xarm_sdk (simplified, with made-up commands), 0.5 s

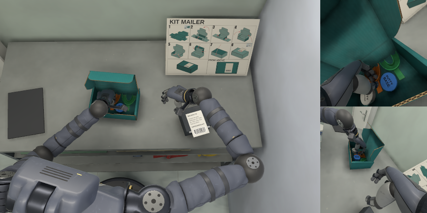R 509 -254 140, -13 11 -98, 64 77 0, 45, tips 15 17 125, 24 77 125, 7 77 125, -10 40 66, -21 39 59. L 538 30 22, 0 0 -100, -100 -5 0, 4, tips 15 -40 124, 24 -59 125, 6 -59 124, -10 -43 56, -22 -42 51. Base. Camera 40 -238 1314, 36 2 -93, 9 -100 1
right.set_servo_cartesian([509.1, -253.8, 140.3, 179.9, -10.1, 140.6])
right.set_gripper_position(395)
right.move_thumb(14.8, 17.1, 124.5)
right.move_index(23.7, 76.7, 125.1)
right.move_middle(6.7, 76.5, 125.1)
right.move_ring(-9.6, 40.0, 65.5)
right.move_little(-21.5, 39.4, 59.4)
left.set_servo_cartesian([537.5, 30.0, 21.9, -179.8, -0.1, -86.9])
left.set_gripper_position(34)
left.move_thumb(15.0, -40.1, 124.2)
left.move_index(23.7, -59.2, 125.3)
left.move_middle(6.0, -58.7, 124.3)
left.move_ring(-9.7, -42.9, 56.0)
left.move_little(-21.8, -41.9, 50.9)
base.move(0.0, 0.0, 0.0)

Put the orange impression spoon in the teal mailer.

right.set_servo_cartesian([509.9, -253.7, 139.8, 179.9, -10.1, 140.6])
right.set_gripper_position(398)
right.move_thumb(14.7, 17.1, 124.5)
right.move_index(23.8, 77.0, 125.1)
right.move_middle(6.5, 77.2, 125.3)
right.move_little(-21.3, 39.4, 59.5)
left.set_servo_cartesian([536.8, 30.6, 19.7, -180.0, 0.0, -86.9])
left.set_gripper_position(97)
left.move_thumb(15.0, -36.1, 124.2)
left.move_index(23.8, -63.6, 125.1)
left.move_middle(6.1, -62.8, 124.2)
left.move_ring(-10.2, -42.4, 56.3)
left.move_little(-21.5, -41.8, 51.1)
